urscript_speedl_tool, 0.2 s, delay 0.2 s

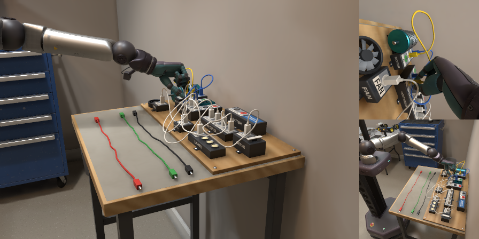R 12 300 1072, 57 74 -34, 68 -20 71, 0, tips 13 35 125, 16 57 126, 6 44 65, -10 42 59, -22 41 53. Base. Camera 1190, -1 34 94, 100 2 0

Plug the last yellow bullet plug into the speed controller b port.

speedl(in_tool([0.005, -0.003, 0.006, 0.00, 0.00, 0.00]), a=5)
rq_move(255)
set_thumb([0.000, 0.000, 0.000])
set_index([0.000, 0.000, 0.000])
set_middle([0.000, 0.000, 0.000])
set_ring([0.000, 0.000, -0.006])
set_little([0.000, 0.000, 0.000])
set_base([0.000, 0.000, 0.00])
